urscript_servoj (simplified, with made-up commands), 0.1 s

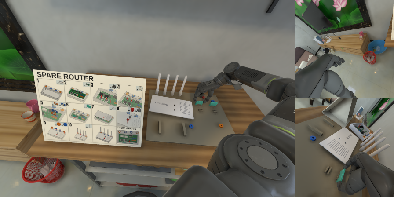R joints 86 100 -99 67 138 -76 -92, 275 -633 41, -6 6 -100, 67 74 0, 24, tips 15 19 124, 15 74 126, 7 43 74, -10 40 66, -22 40 59. L joints 85 103 -33 127 99 -95 37, 295 417 328, 0 0 -100, -98 -17 0, 96, tips 15 12 123, 21 -106 124, 4 -106 125, -13 -107 122, -28 -104 102. Torso joints 222. Base. Head -39 40. Camera 110 -55 531, 52 -48 -71, -63 -77 7
right: servoj([1.4931, 1.7530, -1.7294, 1.1751, 2.4132, -1.3191, -1.6020])
right: rq_move(191)
right: set_thumb([0.015, 0.019, 0.124])
right: set_index([0.015, 0.074, 0.126])
right: set_middle([0.007, 0.043, 0.074])
right: set_ring([-0.010, 0.040, 0.066])
right: set_little([-0.022, 0.040, 0.059])
left: servoj([1.4792, 1.8062, -0.5674, 2.2158, 1.7251, -1.6533, 0.6420])
left: rq_move(0)
left: set_thumb([0.015, 0.012, 0.123])
left: set_index([0.021, -0.106, 0.124])
left: set_middle([0.004, -0.106, 0.125])
left: set_ring([-0.013, -0.107, 0.122])
left: set_little([-0.028, -0.104, 0.102])
set_torso([0.222])
set_base([0.000, 0.000, 0.0000])
set_head([-0.6864, 0.7004])

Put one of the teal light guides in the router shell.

right: rq_move(234)
right: set_thumb([0.015, 0.022, 0.124])
right: set_index([0.015, 0.069, 0.126])
right: set_ring([-0.010, 0.040, 0.065])
right: set_little([-0.021, 0.040, 0.059])
